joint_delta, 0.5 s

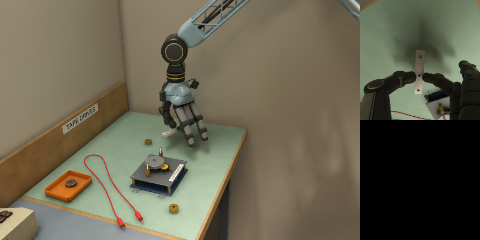R joints 46 52 42 97 -44 49 -135, 732 -204 65, 0 0 -100, -88 48 0, 12, tips 0 -20 158, 30 102 174, 0 15 160, -30 102 174. Torso joints 550. Camera 361 792 610, 31 -85 -43, -94 -33 -2

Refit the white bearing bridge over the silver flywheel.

R455460565541495535451488t500507496i500497502m500489495r500493503 T499
